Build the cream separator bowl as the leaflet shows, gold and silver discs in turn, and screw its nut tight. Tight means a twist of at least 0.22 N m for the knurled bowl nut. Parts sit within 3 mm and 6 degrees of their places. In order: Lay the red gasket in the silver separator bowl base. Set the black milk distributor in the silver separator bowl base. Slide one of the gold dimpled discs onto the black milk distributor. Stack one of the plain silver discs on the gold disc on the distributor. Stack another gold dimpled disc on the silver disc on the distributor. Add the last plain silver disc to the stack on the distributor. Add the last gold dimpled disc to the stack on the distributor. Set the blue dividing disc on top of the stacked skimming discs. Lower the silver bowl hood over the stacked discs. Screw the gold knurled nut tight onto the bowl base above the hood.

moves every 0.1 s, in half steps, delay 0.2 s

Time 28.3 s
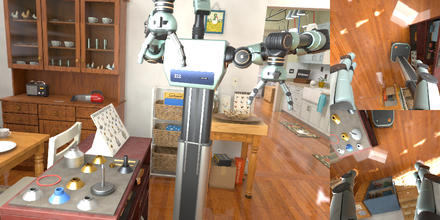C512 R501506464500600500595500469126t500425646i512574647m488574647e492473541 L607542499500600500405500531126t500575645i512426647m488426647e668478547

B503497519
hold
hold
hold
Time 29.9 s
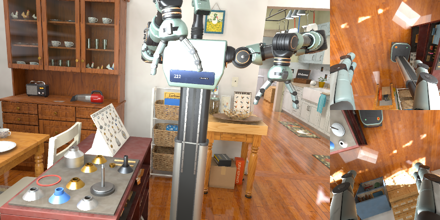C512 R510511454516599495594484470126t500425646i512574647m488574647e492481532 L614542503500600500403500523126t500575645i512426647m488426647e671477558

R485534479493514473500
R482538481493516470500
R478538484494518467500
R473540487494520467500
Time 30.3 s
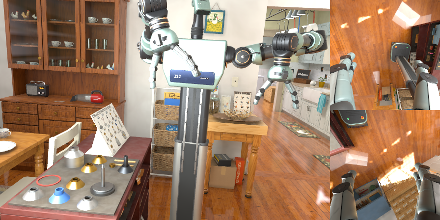C512 R509518449532594489587466463126t500425646i512574647m488574647e486494529 L614542503500600500403500523126t500575645i512426647m488426647e671477558

R470542492492520469500
R462546498495522469500
R453552507496524471500
R439562514500526476500
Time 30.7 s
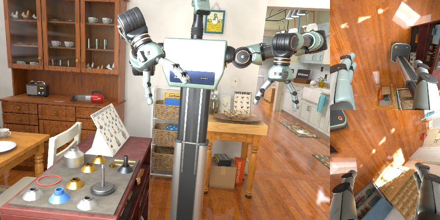C512 R503528445553582477568443453126t500425646i512574647m488574647e479512530 L614542503500600500403500523126t500575645i512426647m488426647e671478558

R420582523508530480500
R398600534515534487500
R379618548520540493500
R366628564524544500500
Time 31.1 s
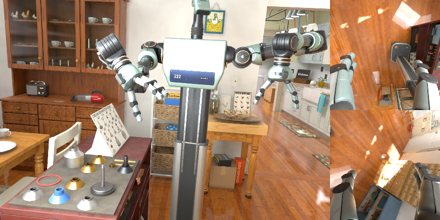C512 R489543448560573467546435439126t500425646i512574647m488574647e470532536 L614542503500600500403500523126t500575645i512426647m488426647e672478558

R361630578530544503500
R365626590530542508500
R375616600529540509500
R384604606528536512500
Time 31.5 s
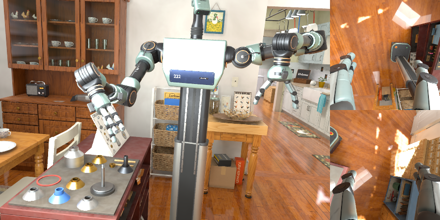C512 R460572462548580464522450416126t500425646i512574647m488574647e456550552 L614542503500600500403500523126t500575645i512426647m488426647e672478558

R393590609527534513500
R400580614526532516500
R412566610523528515500
R419554607522526516500
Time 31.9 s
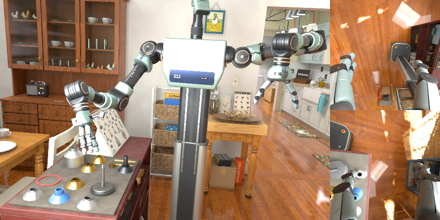C512 R435594485532590471500469405126t500425646i512574647m488574647e444560573 L614542503500600500403500523126t500575645i512426647m488426647e672478558

R432542601519522516500
R440536595519520516500
R449528586518516514500
R457520578517514513500
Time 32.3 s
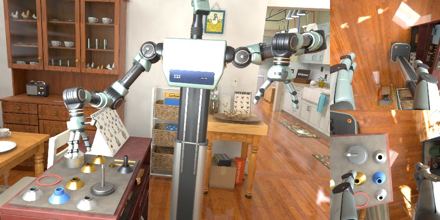C512 R418606508516597481485483403126t500425646i512574647m488574647e434562592 L614542503500600500403500523126t500575645i512426647m488426647e671478558

R463514571514512512500
R470510558510508510500
R476506552510506510500
R482502540507506507500
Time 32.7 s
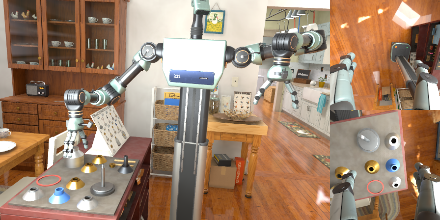C512 R408610524505599491476492403126t500425646i512574647m488574647e428559605 L614542503500600500403500523126t500575645i512426647m488426647e671477558

R486502532506504505500
R492502520505502504500
R497500512
R499498506
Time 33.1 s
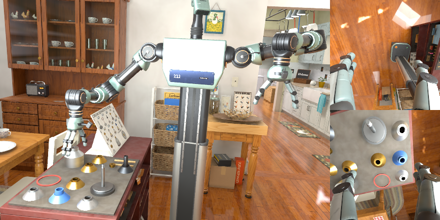C512 R405611532500600496473496404126t500425646i512574647m488574647e425556611 L614542503500600500403500523126t500575645i512426647m488426647e671477558

hold
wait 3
R502496503
hold
hold
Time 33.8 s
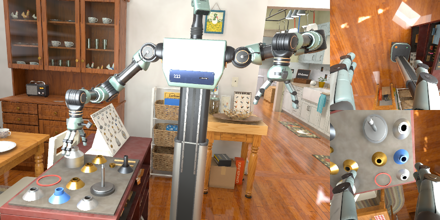C512 R404611533499600497473497404126t500425646i512574647m488574647e425556612 L614542503500600500403500523126t500575645i512426647m488426647e671477558

hold
R496504505t500508500i500492500m500492500
R493508507t500512500i500488500m500488500
R490512510t500511500i500489500m500489500
R488514511500502500500t500508499i500490499m500490499
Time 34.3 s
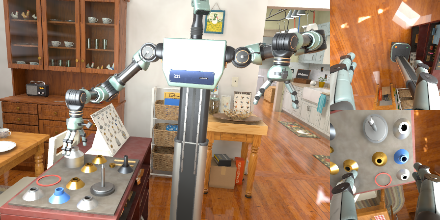C512 R404611533499600497473497404126t500427646i512571647m488571647e425556612 L614542503500600500403500523126t500575645i512426647m488426647e671477558

R486518515500506500500t500507500i500489500m500489500
R484522516500510500500t500506500i500489500m500489500
R484524516498512501500t500506500i500488500m500488500
R482524516498512501500t500507500i500489496m500489496
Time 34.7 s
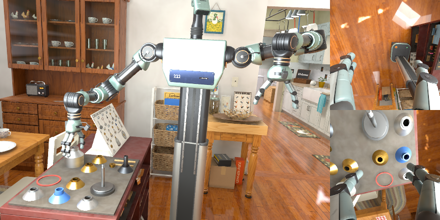C512 R401616536499600497470497405096t500441646i512554647m488554647e424555614 L614542503500600500403500523126t500575645i512426647m488426647e671477558

R480524517500512500500t500508499i500489491m500489491
R481526518500514500500t500508500i500487485m500487485
R483526517500514500500t500509497i500488488m500488488
R483526517500512500500t500509493i500489493m500489493
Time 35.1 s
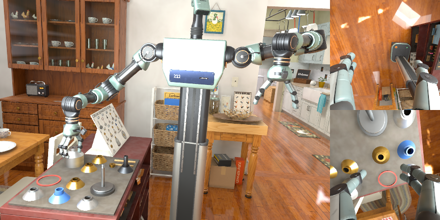C512 R398621538499600497462497407075t500449646i512541643m488541643e424555615 L614542503500600500403500523126t500575645i512426647m488426647e671477558

R482526516498512501500t500509490i500490498m500490498
R482526516500512500500t500512487i500494499m500494499
R483526517501514502500t500511490i500495499m500495499
R483524514500514503500t500508495
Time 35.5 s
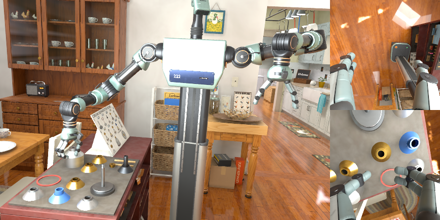C512 R393628542499600497452496412045t500462637i512525631m488525631e424555616 L614542503500600500403500523126t500575645i512426647m488426647e671477558

R482526516498512501500t500506499i500498500m500498500
R483526517500512500500t500505500
R483526517500512500500t500504500
R482526516500512500500t500505498i500498499m500498499
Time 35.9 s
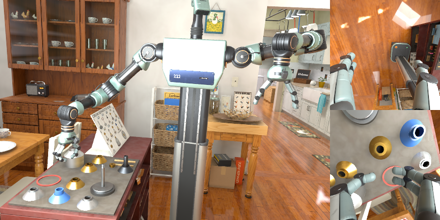C512 R389634545498600497444496417031t500473630i512522630m488522630e425556616 L614542503500600500403500523126t500575645i512426647m488426647e671477558

R483526514500514500500t500503500i500499500m500499500
R484526516500514500500t500502499i500498499m500498499
R483526517500512500500t500500501i500501501m500501501
R482526516498512501500
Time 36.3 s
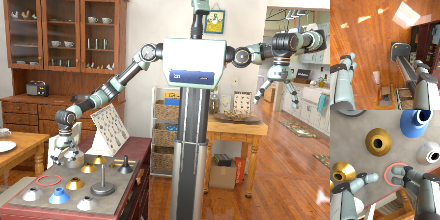C512 R385640548498600498436497423025t500478629i512520630m488520630e426557615 L614542503500600500403500523126t500575645i512426647m488426647e671477558

R483524514498512501500
R484526516500514500500
R484526516500512500500
R483524514501512502500
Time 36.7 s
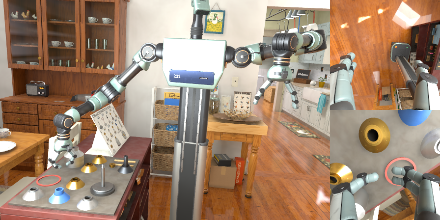C512 R381646551498600497429497430026t500478630i512521631m488521631e427558613 L614542503500600500403500523126t500575645i512426647m488426647e671477558

R485522513500512503500
R485522513498510501500
R488518511500508500500
R491514511500508500500
